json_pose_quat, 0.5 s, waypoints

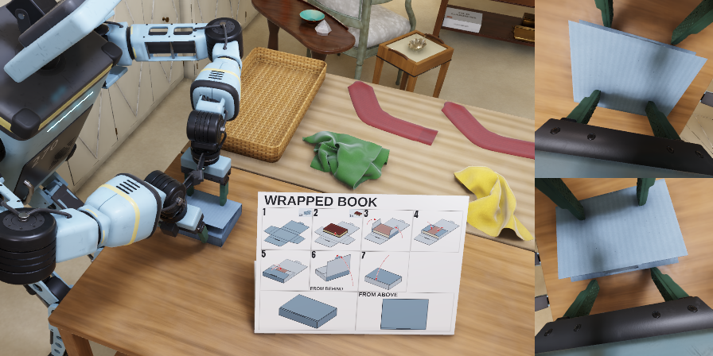R 459 -37 33, 0 35 -94, 100 2 0, 90. L 462 78 52, 0 -3 -100, -100 0 0, 79. Base. Camera 905 -794 991, -23 71 -67, 94 35 4
{"right": {"position": [0.459, -0.037, 0.033], "rotation": [0.126, -0.689, -0.702, -0.126], "gripper": 0.090}, "left": {"position": [0.462, 0.078, 0.052], "rotation": [0.012, 0.706, -0.708, 0.009], "gripper": 0.079}, "base": [0.000, 0.000, 0.000]}

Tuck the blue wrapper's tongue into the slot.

{"right": {"rotation": [0.127, -0.689, -0.703, -0.126]}, "left": {"position": [0.462, 0.079, 0.051], "rotation": [0.012, 0.706, -0.708, 0.008]}}
